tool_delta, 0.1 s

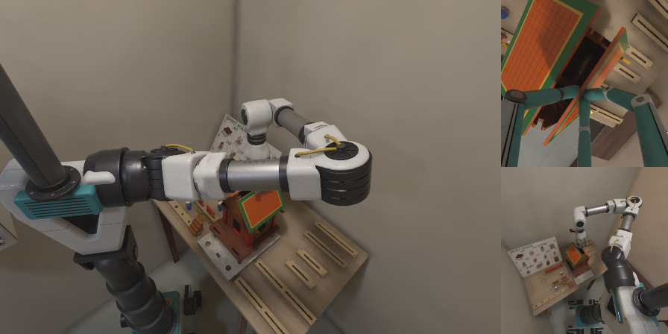R 77 694 605, 12 98 -14, 69 -19 -70, 2, tips 0 -12 200, 3 3 199, -5 3 199. Base. Camera 1037, 5 69 72, 100 -7 0

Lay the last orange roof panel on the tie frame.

R500493503501500500508t500515494i482488491m517490492 B500500500
